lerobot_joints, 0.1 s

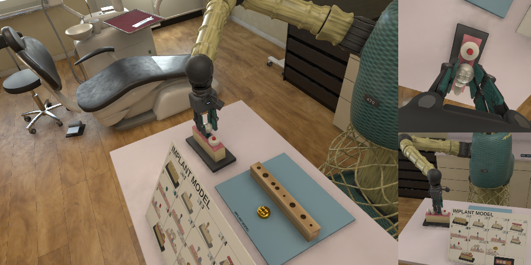R joints 118 43 63 103 -72 -79 -44, 742 -191 134, 0 -1 -100, 99 14 0, 34. Torso joints 585. Base. Camera 982 545 794, -20 -72 -66, -92 37 -12
{"j1.pos": 118.0, "j2.pos": 42.8, "j3.pos": 63.0, "j4.pos": 103.3, "j5.pos": -72.0, "j6.pos": -79.1, "j7.pos": -43.9, "grip.pos": 30, "t1.pos": 584.8, "forward.pos": 0.0, "left.pos": 0.0, "turn_left.pos": 0.0}

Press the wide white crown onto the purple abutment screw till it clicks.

{"j1.pos": 117.6, "j2.pos": 42.7, "j3.pos": 62.4, "j4.pos": 103.5, "j5.pos": -72.4, "j6.pos": -78.3, "j7.pos": -43.4, "grip.pos": 25, "t1.pos": 584.8, "forward.pos": 0.0, "left.pos": 0.0, "turn_left.pos": 0.0}
